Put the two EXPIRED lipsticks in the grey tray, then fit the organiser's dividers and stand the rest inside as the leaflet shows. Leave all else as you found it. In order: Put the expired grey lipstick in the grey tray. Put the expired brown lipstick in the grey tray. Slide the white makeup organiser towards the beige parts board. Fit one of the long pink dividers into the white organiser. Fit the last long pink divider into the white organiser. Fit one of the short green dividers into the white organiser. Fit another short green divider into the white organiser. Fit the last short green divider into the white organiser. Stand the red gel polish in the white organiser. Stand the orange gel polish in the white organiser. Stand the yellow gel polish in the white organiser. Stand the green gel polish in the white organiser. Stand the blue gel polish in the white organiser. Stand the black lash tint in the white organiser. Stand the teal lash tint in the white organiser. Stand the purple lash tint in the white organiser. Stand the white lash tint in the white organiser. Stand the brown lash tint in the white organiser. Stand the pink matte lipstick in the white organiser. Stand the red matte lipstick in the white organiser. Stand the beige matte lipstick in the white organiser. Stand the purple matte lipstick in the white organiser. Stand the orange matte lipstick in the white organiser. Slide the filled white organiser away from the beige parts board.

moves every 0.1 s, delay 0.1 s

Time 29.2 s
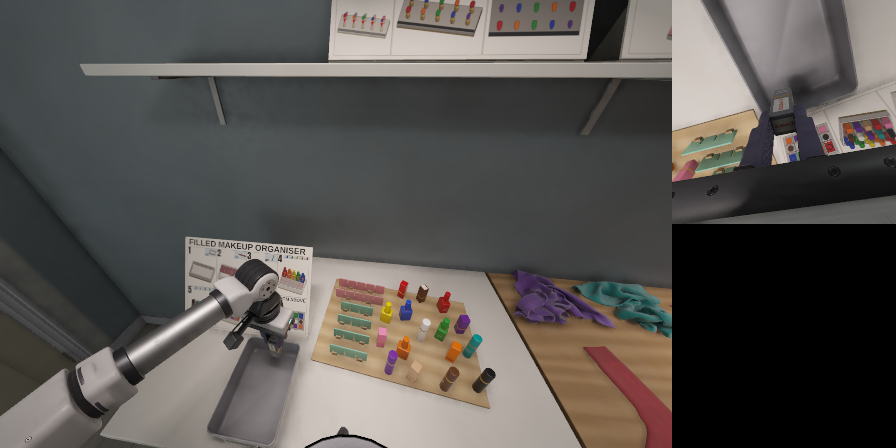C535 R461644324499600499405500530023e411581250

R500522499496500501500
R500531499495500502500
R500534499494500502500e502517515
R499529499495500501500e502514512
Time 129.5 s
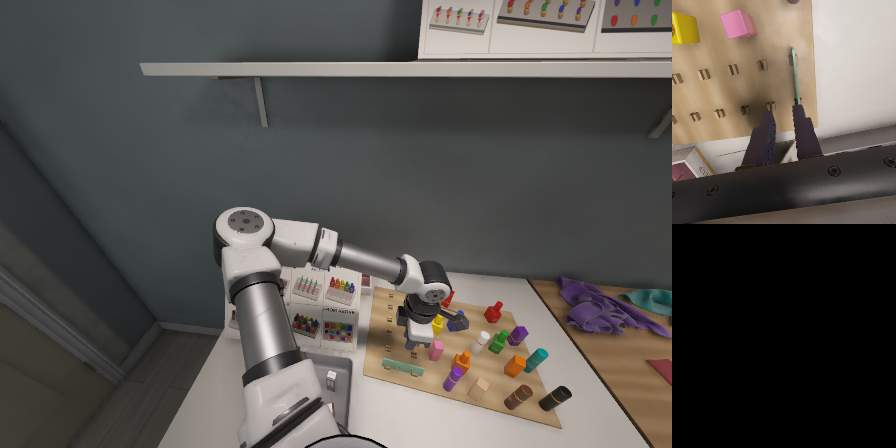C535 R547648324500600500481500402020e462558324

R501526489
R500519496
R500510499
R500504500
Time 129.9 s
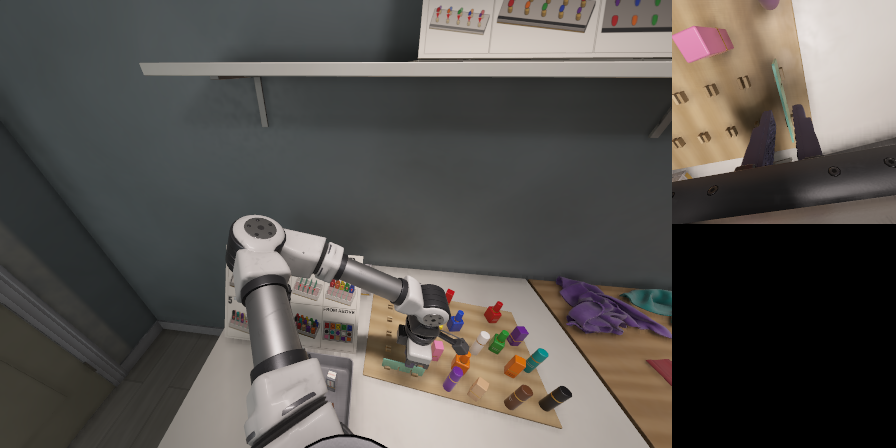C535 R547658320500600499476499403020e465564326

R500501500
hold
hold
R500506500
R500513500
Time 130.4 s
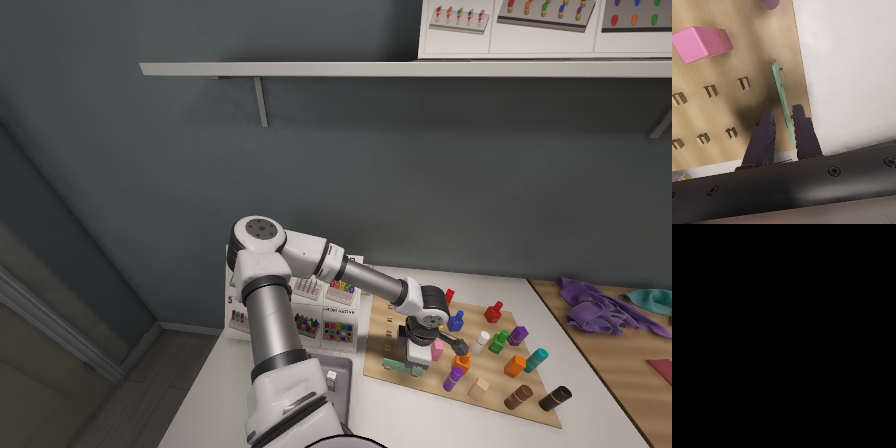C535 R547658320500600499476499403020e465564327

R500519500
R500520500
R500517500
R500514500
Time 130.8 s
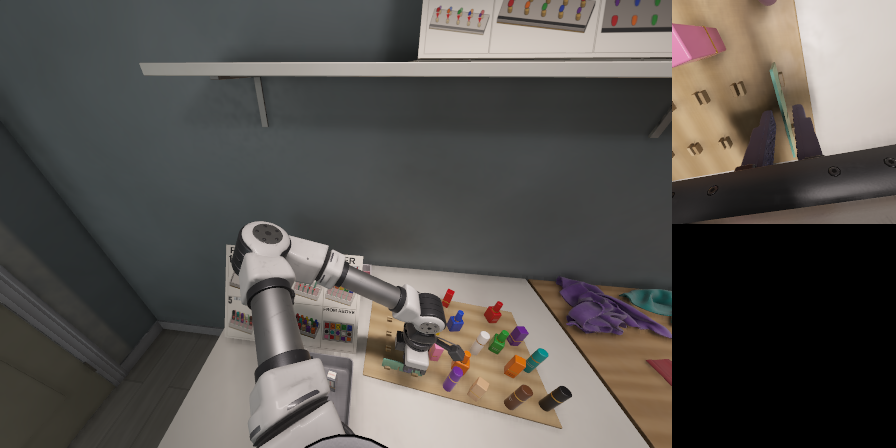C535 R547666319500600499476499403020e466569328

R500509500
R500505500
hold
hold
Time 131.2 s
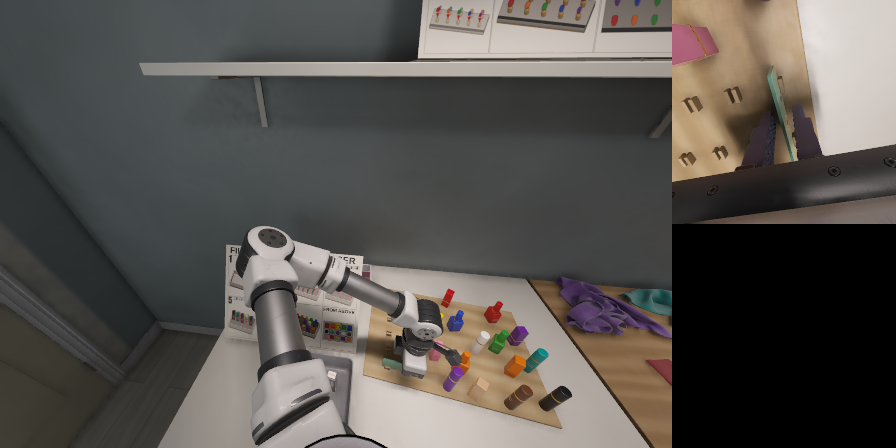C535 R547670319500600499476499403020e467572329

hold
R500500500500500500480
hold
hold
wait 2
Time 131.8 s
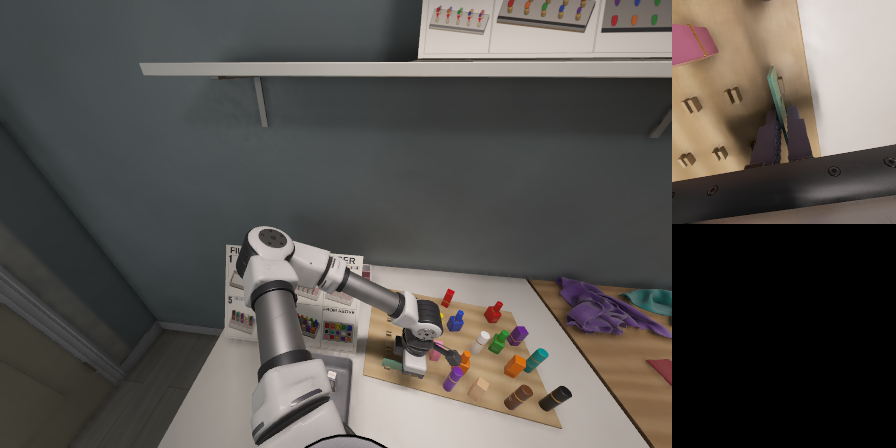C535 R547670319500600499476499403003e467572329

hold
R500495500
R500486500
R500473500
